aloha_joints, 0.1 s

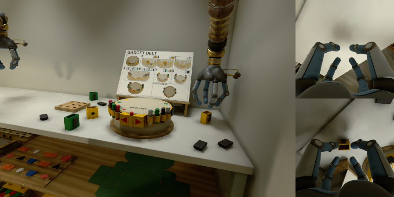R joints 67 66 -99 52 76 -69 -108, 651 -705 109, -1 1 -100, -13 99 1, 60, tips 0 -40 179, 40 0 179, 0 40 179, -40 0 179. L joints 12 27 20 90 -10 -116 56, 640 517 217, 0 0 -100, 0 -100 0, 50, tips 0 35 179, 34 0 178, 0 -35 179, -35 0 179. Torso joints 612. Base. Camera -138 -578 303, 95 21 -25, 23 -97 4
[0.213, 0.471, 0.347, 1.578, -0.169, -2.018, 0.972, 0.25, 0.000, 0.035, 0.179, 0.034, 0.000, 0.178, 0.000, -0.035, 0.179, -0.035, 0.000, 0.179, 1.162, 1.152, -1.720, 0.903, 1.320, -1.207, -1.881, 0.31, 0.000, -0.040, 0.179, 0.040, 0.000, 0.179, 0.000, 0.040, 0.179, -0.040, 0.000, 0.179, 0.612, 0.000, 0.000, 0.000]

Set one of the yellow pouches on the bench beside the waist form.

[0.213, 0.472, 0.347, 1.577, -0.170, -2.017, 0.972, 0.26, 0.000, 0.035, 0.179, 0.035, 0.000, 0.178, 0.000, -0.035, 0.178, -0.035, 0.000, 0.178, 1.160, 1.154, -1.727, 0.900, 1.325, -1.200, -1.881, 0.31, 0.000, -0.040, 0.179, 0.040, 0.000, 0.179, 0.000, 0.040, 0.179, -0.040, 0.000, 0.179, 0.612, 0.000, 0.000, 0.000]
